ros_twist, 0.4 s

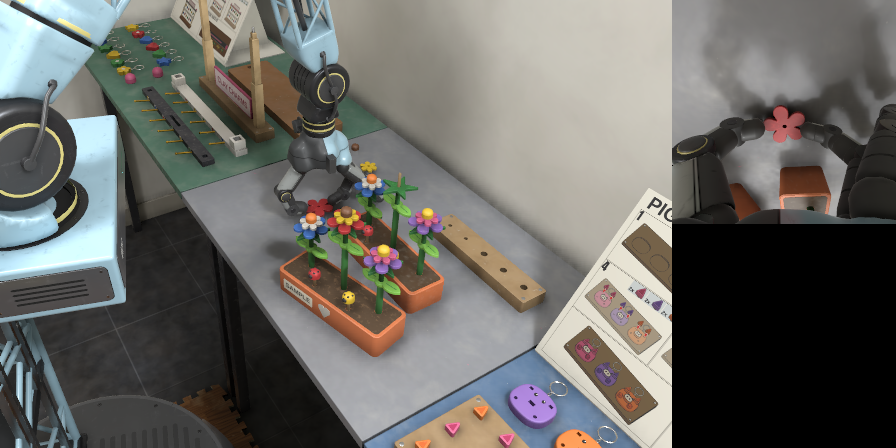R 513 260 15, 0 0 -100, 98 18 0, 43, tips 0 -36 159, 30 122 159, 0 31 160, -30 121 160. Camera 276 -736 794, 21 75 -63, 97 -25 2

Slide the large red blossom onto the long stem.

twist: {linear: {x: 0.000, y: -0.001, z: 0.152}, angular: {x: 0.00, y: 0.00, z: 0.00}}
gripper: {position: 0.029}
thumb: {thumb_x: 0.000, thumb_y: 0.002, thumb_z: -0.003}
index: {index_x: 0.000, index_y: -0.013, index_z: 0.012}
middle: {middle_x: 0.000, middle_y: 0.000, middle_z: 0.000}
ring: {ring_x: 0.000, ring_y: -0.022, ring_z: 0.016}
